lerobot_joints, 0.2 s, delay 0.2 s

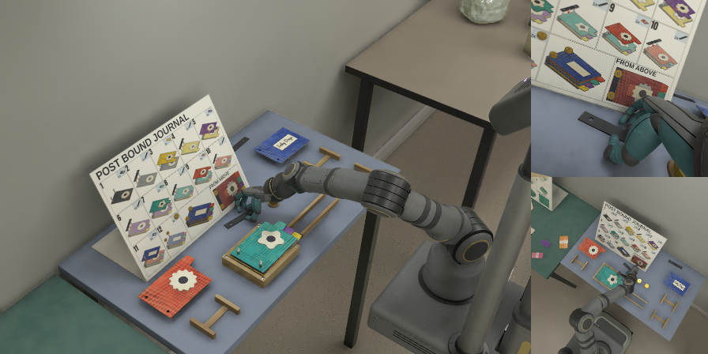R joints -55 50 -57 103 103 31 -39, 591 137 0, 11 41 -91, 96 -26 0, 12, tips 14 22 91, 14 57 91, 5 36 62. Torso joints 458. Base. Camera -220 1197 1264, 44 -63 -64, -80 -60 4
{"j1.pos": -55.5, "j2.pos": 49.6, "j3.pos": -57.5, "j4.pos": 102.6, "j5.pos": 102.9, "j6.pos": 30.9, "j7.pos": -39.2, "grip.pos": 15, "thumb_x.pos": 14.4, "thumb_y.pos": 22.0, "thumb_z.pos": 90.6, "index_x.pos": 14.4, "index_y.pos": 57.0, "index_z.pos": 91.4, "middle_x.pos": 5.0, "middle_y.pos": 36.5, "middle_z.pos": 62.2, "t1.pos": 457.8, "forward.pos": 0.0, "left.pos": 0.0, "turn_left.pos": 0.0}

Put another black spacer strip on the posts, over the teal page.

{"j1.pos": -55.5, "j2.pos": 49.6, "j3.pos": -57.4, "j4.pos": 102.6, "j5.pos": 102.9, "j6.pos": 30.9, "j7.pos": -39.2, "grip.pos": 5, "thumb_x.pos": 14.4, "thumb_y.pos": 26.1, "thumb_z.pos": 90.6, "index_x.pos": 14.6, "index_y.pos": 49.1, "index_z.pos": 91.6, "middle_x.pos": 5.0, "middle_y.pos": 36.3, "middle_z.pos": 62.8, "t1.pos": 457.8, "forward.pos": 0.0, "left.pos": 0.0, "turn_left.pos": 0.0}
